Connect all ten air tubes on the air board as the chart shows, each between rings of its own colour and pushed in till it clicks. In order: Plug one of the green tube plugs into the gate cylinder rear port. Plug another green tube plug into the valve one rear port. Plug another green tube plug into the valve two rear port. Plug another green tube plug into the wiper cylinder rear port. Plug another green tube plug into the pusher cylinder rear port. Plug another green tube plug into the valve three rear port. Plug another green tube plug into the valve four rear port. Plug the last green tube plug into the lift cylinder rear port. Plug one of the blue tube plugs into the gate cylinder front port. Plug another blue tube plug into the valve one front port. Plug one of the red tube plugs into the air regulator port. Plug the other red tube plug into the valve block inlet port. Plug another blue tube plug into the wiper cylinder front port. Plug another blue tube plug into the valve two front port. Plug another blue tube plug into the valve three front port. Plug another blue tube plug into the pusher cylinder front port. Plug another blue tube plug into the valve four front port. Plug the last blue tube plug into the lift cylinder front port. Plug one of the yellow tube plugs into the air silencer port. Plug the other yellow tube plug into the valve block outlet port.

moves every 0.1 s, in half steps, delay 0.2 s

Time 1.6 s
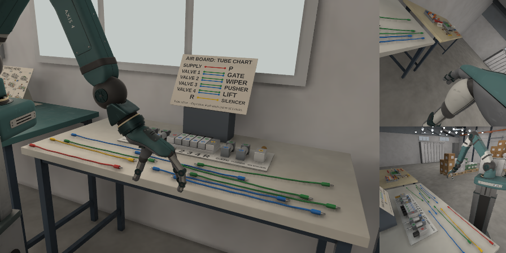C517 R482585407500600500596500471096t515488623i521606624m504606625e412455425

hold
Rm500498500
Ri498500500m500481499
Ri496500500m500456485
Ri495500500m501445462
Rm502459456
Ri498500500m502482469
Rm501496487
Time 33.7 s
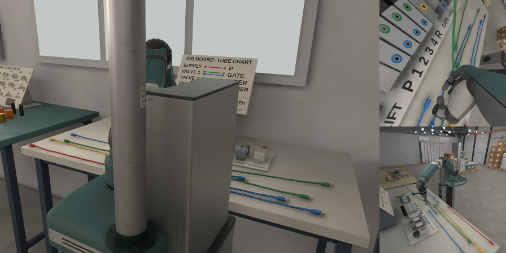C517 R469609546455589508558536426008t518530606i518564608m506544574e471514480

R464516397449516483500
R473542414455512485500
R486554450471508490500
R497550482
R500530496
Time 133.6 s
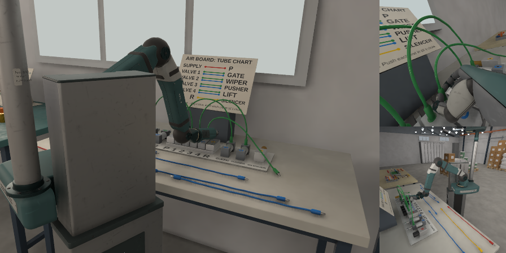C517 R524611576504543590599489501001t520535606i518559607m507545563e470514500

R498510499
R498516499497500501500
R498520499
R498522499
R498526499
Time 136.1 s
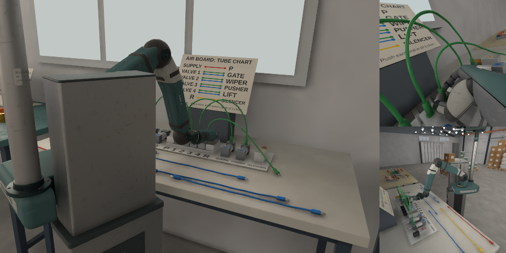C517 R524613576503544590599490501001t520536606i518559608m507545563e471515501

Rt500498500i500501500
R500500496t500496500i500504500
R501500487t500495501i499504499
R498498473500502500500
R494490464500504500500t499498500m500499504
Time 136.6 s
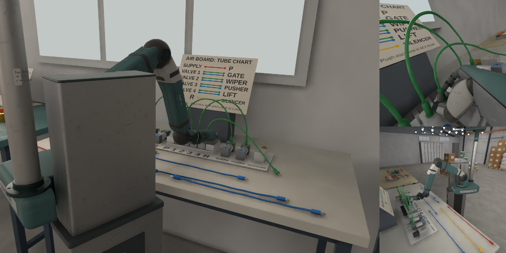C517 R524613575504544589599489501006t520532606i518562608m507545563e471514500

R489482456500504500500t498499499i500501500m500499506
R479474450m500500506
R467470443500502500500t498499500m499500506
R460464431496502500500m499500505
R461460421490502497500m500499504
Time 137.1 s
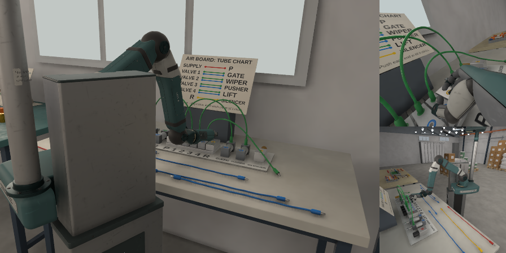C517 R520607562507544589599489498009t519530606i518564608m507544570e469506495

R490476415473502491500m500500502
R523500416454500487500m500500502
R530528434456498488500
R522546455470498491500
R512534477485500498500
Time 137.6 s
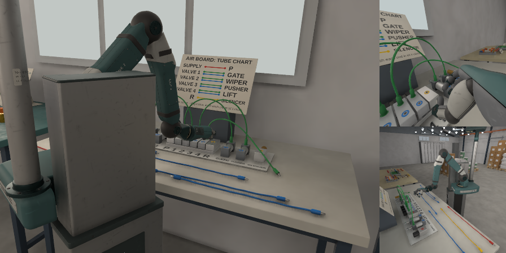C517 R519606540512566574598480501009t518530606i518565608m506544574e466495483

hold
R502500497498500499500
hold
hold
B500500499
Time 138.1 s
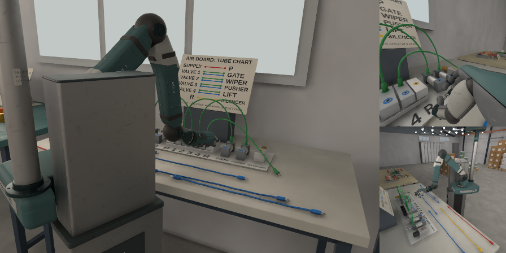C517 R521610537513571570598479503009t518530607i518565608m506544574e468496483

B504500489
B510500472
R499500502 B516499455
B518499447
R501500498 B518499449
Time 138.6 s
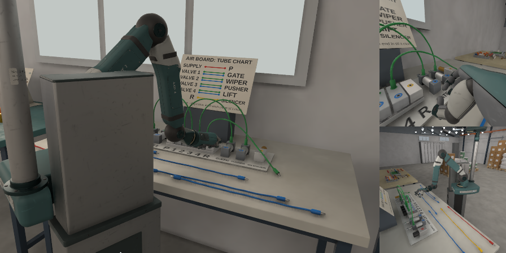C517 R526610533519571568598479495009t518530607i518565608m506544574e469496483

B515499459
R500500500 B509500475
hold
R500500500
hold
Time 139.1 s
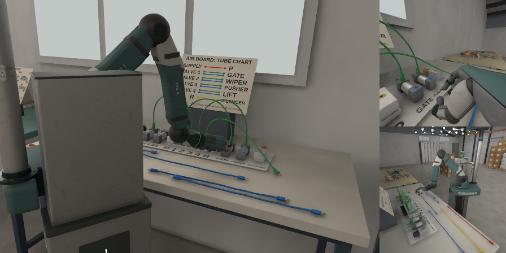C517 R533610525527571566596479483009t518530607i518565608m506544574e471496482

hold
hold
hold
R526500483484498500500
R554498465467496501500
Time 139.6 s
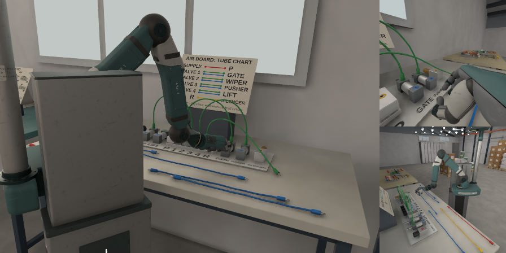C517 R534611525526572565596479484009t518530607i518565608m506544574e471496483

R577494446452492502500
R591490434444486504500
R608488444442480507500
R619490462445476509500
R625496486450470510500
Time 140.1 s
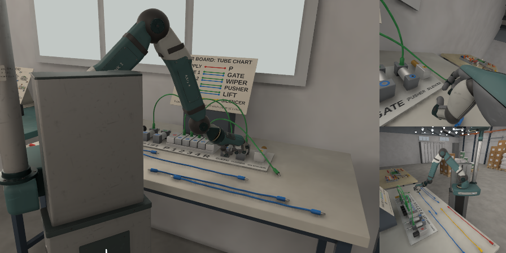C517 R554610512519593532598478503009t518530607i518565608m506544574e472494474

R625502505454466510500
R611518513459464510500
R590536514463464511500
R550548509477476507500
R517546503490488501500
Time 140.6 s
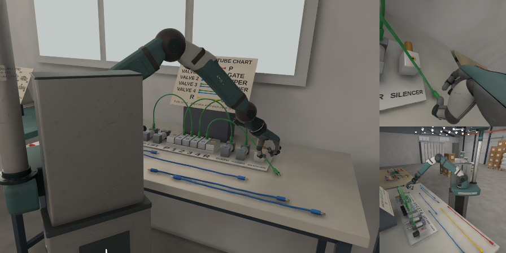C517 R584613511505600494592498539009t518530607i518565608m506544574e487512477

R500528500
hold
R499502502
hold
R500504500
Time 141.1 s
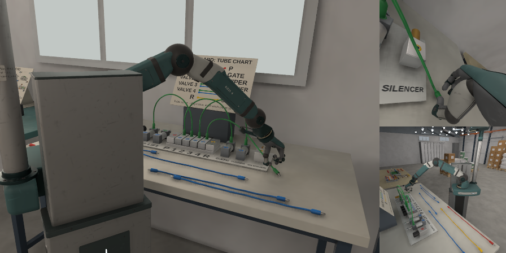C517 R586620512505599490590500544009t518530607i518565608m506544574e490517478

R508516498
R518528497498500499500
R515534498
R507532500
R500518500
hold
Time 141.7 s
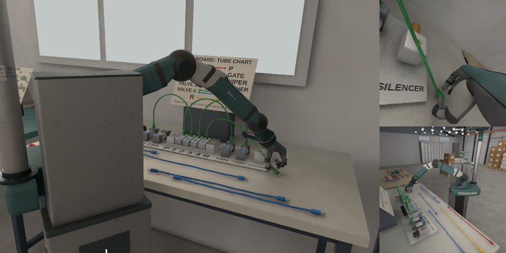C517 R589626511505599490590500544009t518530607i518565608m506544574e493524478

R500500500
hold
Rt500505500i501495500
hold
Ri500495500
Rt500502500i500495500
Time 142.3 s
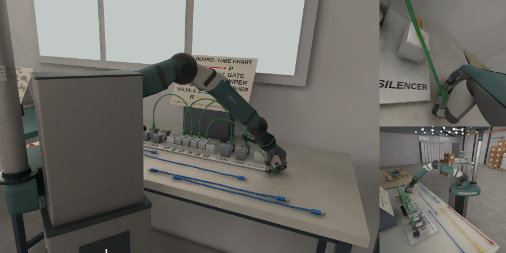C517 R589627511505599490590500544003t518533607i518561608m506544574e493524478

Rt500500498i500497498
Rt501507495i502491494m500500497
Rt502514491i503486490
Rt502516491i503486491m500500497
Rt502516492i503485492m500500497
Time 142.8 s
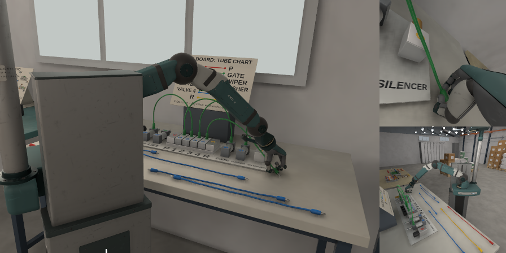C517 R589627511505599490590500544001t518535605i519558606m506544572e493524478

Rt502515493m500500497
Rm500500497
Ri504484491m500500497
hold
Rm500500497
R500492500
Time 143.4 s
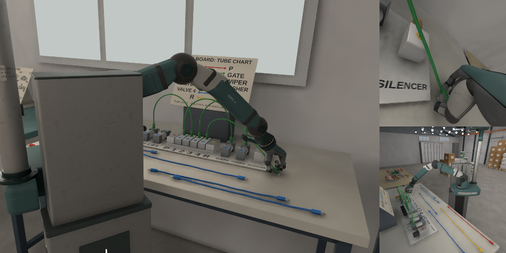C517 R589627511505599490590500544000t518536605i518557607m506544567e493524478

R500480500m500500497
R493468503
R480462509504502500500
R467464515508506498500i504484490m500501499
R458468519511508497500
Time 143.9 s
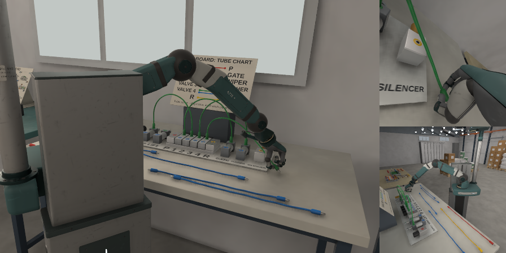C517 R588621512505599491590499544000t518536605i518557607m506544563e491519478

R452472522514510497500
R447476526515510498500
R443476529517510499500
R439476531517510499500
R434476533520510498500
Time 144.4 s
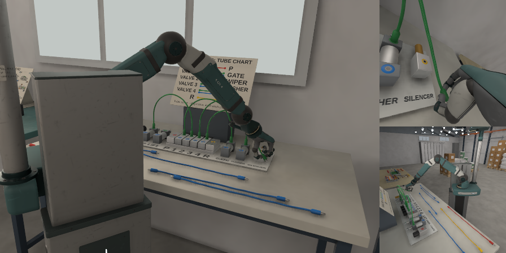C517 R574614519508600504593491535000t518536605i518557607m506545563e482506479

R431476533522510499500
R428474538523510500500
R424474541523510500500
R419474542525508501500
R413476543527506502500
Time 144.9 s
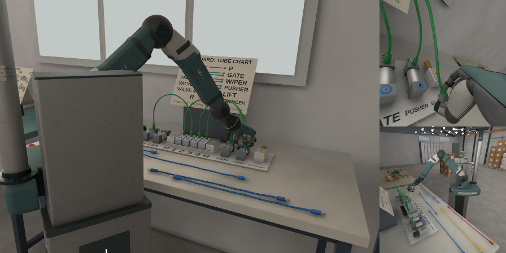C517 R556607529511597524596483523000t518536605i518557607m506545563e471495480

R409476546528506503500
R407478549528504503500
R404480552530502504500
R400482554529500506500
R395484558530496509500
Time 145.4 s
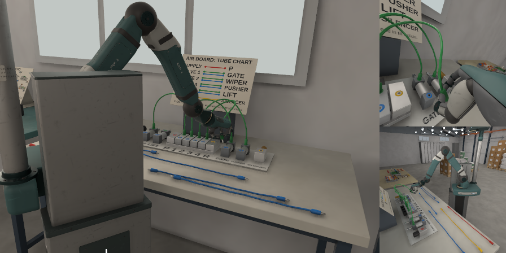C517 R531600542511587548597480514000t518536605i518557607m506545563e459488482

R394488560530494509500
R393490562529492510500
R390494562528490512500
R387498563527488514500
R386500565527486514500
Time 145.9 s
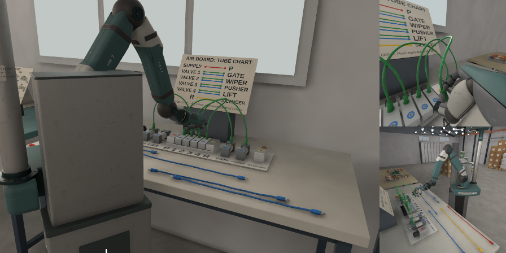C517 R503596558501572570598485514000t518536605i518557607m506545563e449485487

R390502567526484515500
R392506571525484517500
R398508576523484516500
R407512582520484517500
R435520589515486514500t502514493i504484489
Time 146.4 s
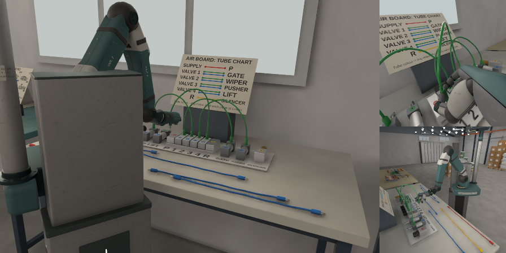C517 R474596576482552583597495524000t518536605i518557607m506545563e443489499

R475530592509492508500
R506534590504496505500
R522532581
R525524564
R522518546
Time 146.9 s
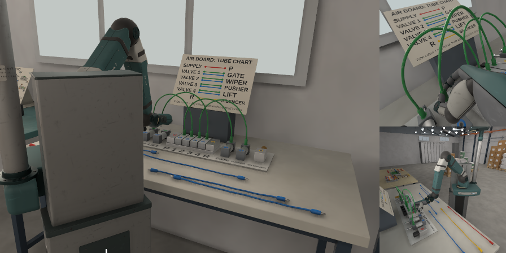C517 R468603599473544586595500530000t518536605i518557607m506545563e443501514

R514512527
R507504511
hold
hold
hold
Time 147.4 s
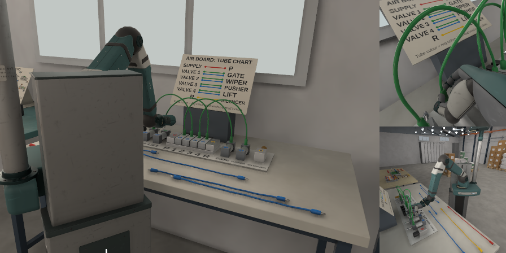C517 R471605606473544586595500530000t518536605i518557607m506545563e444505517

hold
hold
hold
hold
hold
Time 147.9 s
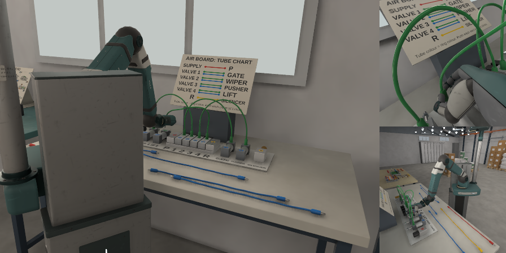C517 R471605606473544586595500530000t518536605i518557607m506545563e444505517

R501506498
R504512498
R504516498
R504516498
R503514499499500497500
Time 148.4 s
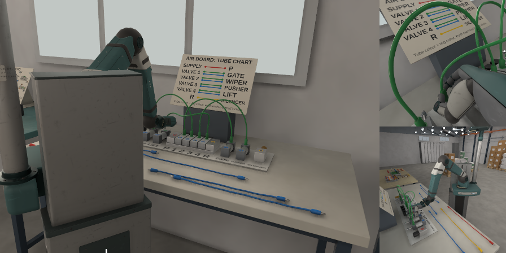C517 R471608605473544586595500530000t518536605i518557607m506545563e445507518

R500514500498498496500
R499510502494496494500
R499508502493496491500
hold
hold
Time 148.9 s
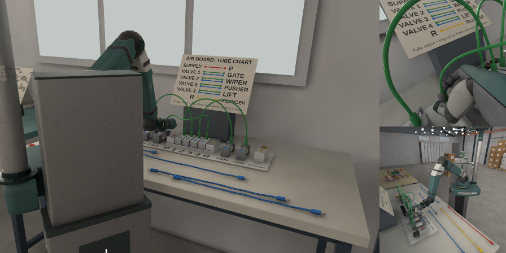C517 R472611605474548584595496532000t519535605i519557607m506545563e446508519

Rt500514493i504484489
hold
hold
R499502502498500499500
R499506502
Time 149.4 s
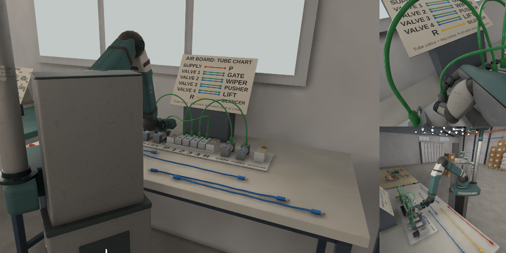C517 R472611605474549583595496532001t519535605i519557607m506545563e446509519

R497512501497498498500
R497518501498498496500
R497522501498498496500
R498524499495498497500
R498524499
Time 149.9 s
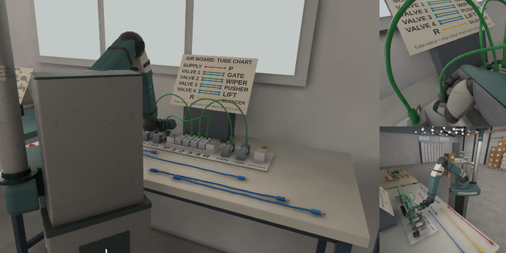C517 R471613605474551582594493534000t520535605i519557606m506545563e446510520

R498522499
Rt500515492i503485491
R498514499497500501500
R498506499
R497498501
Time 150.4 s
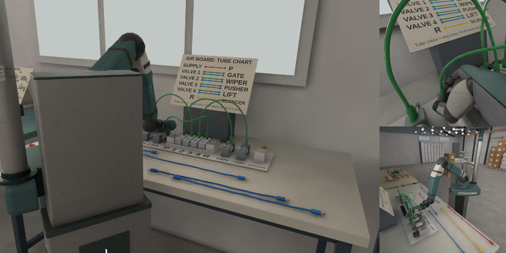C517 R471614605474552581594493534000t521536604i519557606m506545563e446510520

R497494501
R497494501
hold
hold
R500498500t501512494i502488493
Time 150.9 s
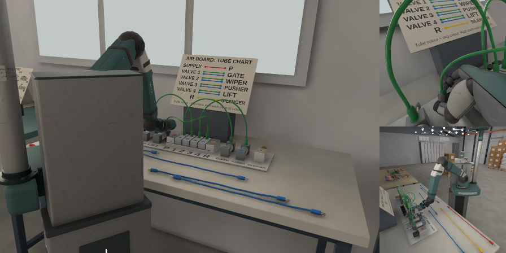C517 R471613605474552581594494534000t519536605i519557607m506545563e446509519

Rt500504498i500495498
Rt500499500i500501500
R501500498t500497501i500503500
R504500489t500495500i500504499
R506498475500502500500
R507488462500504500500t500499499
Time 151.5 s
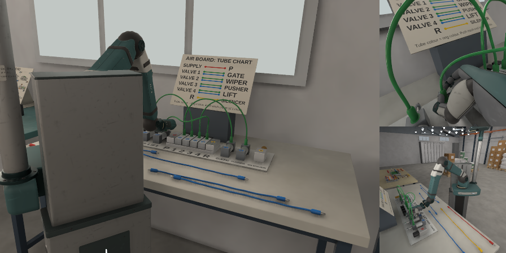C517 R472613604475552581594493534007t519531605i518561607m506545563e446509519

R503480455500504500500t499500500i500502500m500499505
R494476448t499500501i499502501m500499506
R485472440500502500500m500500507
R482470426498500496500m500500506
R489472417493500489500m500500505
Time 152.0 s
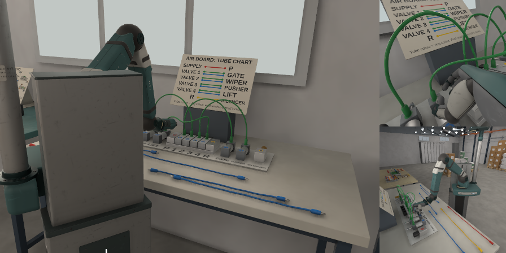C517 R471606589477552582595493531008t518530606i518564608m506544569e445501513

R529484417482500475500
R568500422473500460500m500500502
R587508422465500453500
R588510420461498456500
R587508417460498457500
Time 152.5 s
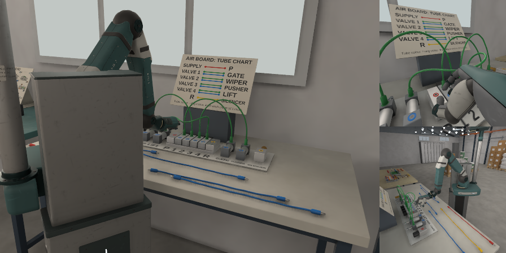C517 R485605567497574568589471535008t518530606i518564608m506543574e448492501

R587510414459498459500
R587510414457498463500
R585508413456496464500
R586508412454496468500
R588506413453496469500
